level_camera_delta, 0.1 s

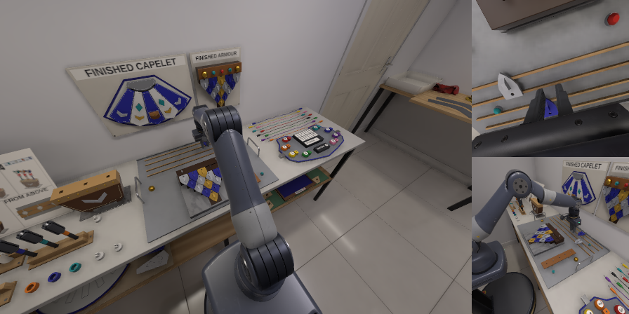R -176 604 679, -7 99 12, -88 -1 -47, 21. Base. Camera 675, 0 72 70, 100 0 0

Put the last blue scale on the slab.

R495509549500500500500 B500500500
